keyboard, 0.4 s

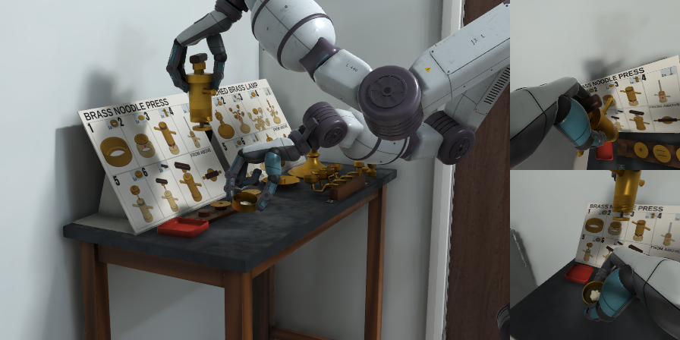R -26 412 1560, -34 85 -40, -91 -18 38, 36, tips 21 17 153, 22 90 154, 9 55 79. L -130 160 1633, 0 100 0, 100 0 -6, 43, tips 22 -22 153, 30 -87 155, 5 -85 155. Camera 480, 0 22 98, 100 0 0

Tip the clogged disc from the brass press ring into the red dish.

R> a42 r17 s6 i16 q5 j4 x15 L> x15
